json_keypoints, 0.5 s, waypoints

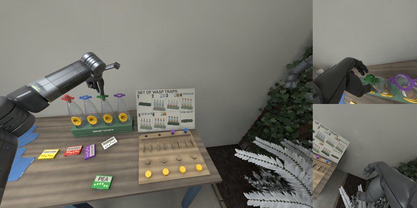R 378 -441 481, 0 0 -100, 100 -8 0, 52, tips 15 13 124, 24 80 125, 7 80 125, -10 40 66, -21 39 59. L 642 323 318, 3 7 -100, -79 -61 -7, 33, tips 15 -23 124, 24 -71 125, 6 -70 126, -10 -40 66, -22 -39 59. Base. Head 0 36. Camera 83 -1 643, 80 0 -59, 0 -100 0
{"right": {"points": [378.5, -441.0, 600.9, 342.6, -437.8, 481.0, 414.1, -443.9, 480.9], "thumb": [15.4, 13.3, 124.3], "index": [24.2, 80.3, 125.2], "middle": [6.7, 80.1, 125.2], "ring": [-9.8, 40.4, 66.2], "little": [-21.0, 39.4, 59.3]}, "left": {"points": [638.7, 314.5, 437.5, 620.9, 307.2, 316.2, 662.7, 339.3, 319.6], "thumb": [14.8, -22.7, 124.4], "index": [24.2, -70.6, 125.5], "middle": [6.0, -70.4, 125.6], "ring": [-10.0, -39.9, 66.0], "little": [-21.6, -38.7, 59.4]}, "base": [0.0, 0.0, 0.000], "head": [0.002, 0.627]}

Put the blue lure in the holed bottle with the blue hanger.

{"right": {"points": [378.3, -441.2, 600.9, 342.4, -438.0, 481.0, 413.8, -444.1, 480.9], "thumb": [15.5, 13.4, 124.3], "ring": [-9.8, 40.4, 66.3], "little": [-21.4, 39.4, 58.6]}, "left": {"points": [638.8, 314.1, 474.8, 618.5, 304.8, 353.3, 665.5, 341.0, 357.1], "thumb": [14.8, -19.7, 124.4], "index": [23.2, -73.6, 125.5], "middle": [6.0, -74.4, 125.6], "ring": [-10.0, -39.9, 66.2], "little": [-21.3, -38.7, 59.4]}, "base": [-0.1, 0.1, 0.000], "head": [0.004, 0.629]}
